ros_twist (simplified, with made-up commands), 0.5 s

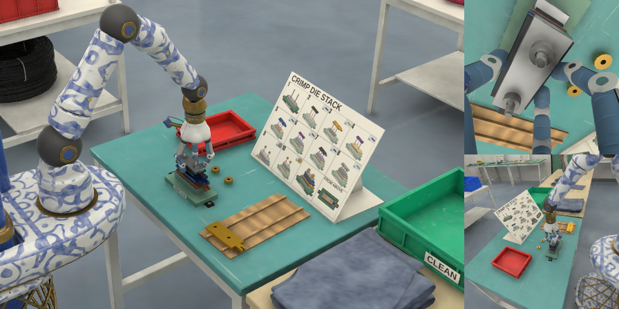R 471 1 92, 0 0 -100, 100 -1 0, 38, tips 0 -45 149, 16 9 147, -16 10 147. Base. Camera -522 -1468 1279, 51 66 -55, 80 -60 1

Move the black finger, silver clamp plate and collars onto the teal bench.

twist: {linear: {x: -0.001, y: 0.001, z: 0.097}, angular: {x: 0.00, y: 0.00, z: 0.00}}
gripper: {position: 0.023}
thumb: {thumb_x: 0.000, thumb_y: 0.000, thumb_z: 0.000}
index: {index_x: 0.000, index_y: 0.000, index_z: 0.000}
middle: {middle_x: 0.000, middle_y: 0.000, middle_z: 0.000}
cmd_vel: {linear: {x: 0.000, y: 0.000}, angular: {z: 0.000}}
